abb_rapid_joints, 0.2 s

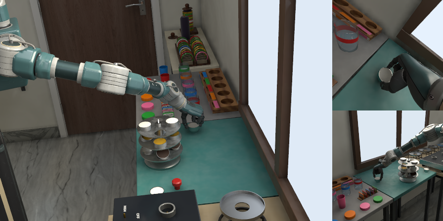R joints 73 22 -110 56 52 -33 76, 714 -109 832, 2 14 -99, 99 -16 0, 29, tips 15 16 124, 15 75 125, 7 45 63, -10 43 55, -22 42 51. Torso joints 785. Base. Camera 125 -1631 1745, 26 85 -46, 94 -34 -9
MoveAbsJ [73.2,22.5,-110.0,55.9,52.0,-33.3,76.0], vmax, fine, tool0;
g_MoveTo 28.5;
Set_thumb [15.3,16.4,124.2];
Set_index [14.8,75.0,125.2];
Set_middle [6.6,44.9,62.6];
Set_ring [-10.1,43.3,55.4];
Set_little [-21.8,41.5,50.5];
Set_torso [784.9];
Set_base [0.0,0.0,0.0];

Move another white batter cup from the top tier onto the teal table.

MoveAbsJ [73.3,22.6,-110.0,56.3,51.9,-33.5,76.1], vmax, fine, tool0;
g_MoveTo 13.6;
Set_thumb [16.1,28.6,122.4];
Set_index [16.1,63.2,123.3];
Set_middle [6.6,44.9,62.5];
Set_ring [-10.3,43.7,55.2];
Set_little [-21.3,41.5,50.5];
Set_base [-0.1,0.1,0.0];
